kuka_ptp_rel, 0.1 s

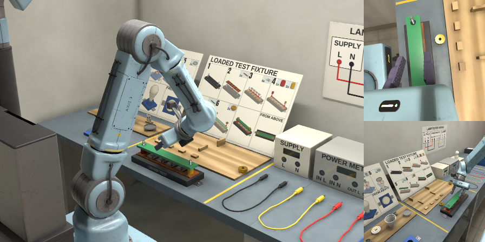R joints 12 16 4 131 39 69 16, 412 92 90, 0 75 -66, 100 4 5, 41. Torso joints 379. Camera -598 -945 736, 67 65 -37, 69 -72 -1

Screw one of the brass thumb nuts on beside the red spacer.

PTP_REL {A1 -2.25, A2 -1.27, A3 0.81, A4 -1.60, A5 -3.11, A6 -3.42, A7 0.11}
